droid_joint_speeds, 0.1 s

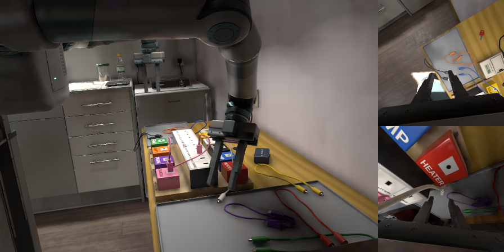R joints 91 13 -127 85 108 -91 15, 517 -194 54, -41 -48 -77, 76 -65 0, 46. L joints 97 89 -96 127 -89 91 -73, 397 491 213, 0 0 -100, 94 -35 0, 46. Torso joints 710. Base. Camera 334 -862 400, 16 95 -26, 98 -18 -6

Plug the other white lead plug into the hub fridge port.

[-0.15, -0.02, 0.02, -0.12, -0.11, 0.02, -0.02, 0.86, 0.00, 0.00, 0.00, 0.00, 0.00, 0.00, 0.00, 0.64, 0.002, 0.000, 0.000, 0.00]
